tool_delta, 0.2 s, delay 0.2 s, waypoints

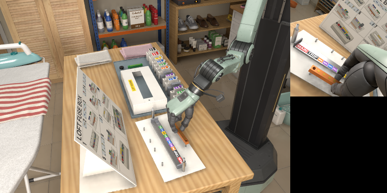R 100 691 723, -4 100 -4, -95 -5 -30, 0, tips 20 43 148, 21 71 150, 8 54 76, -13 51 67. Base. Camera 735, -3 59 81, 100 5 0

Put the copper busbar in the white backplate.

R500500513500499500499t502514496i502487495m500499501r500500500 B500500500
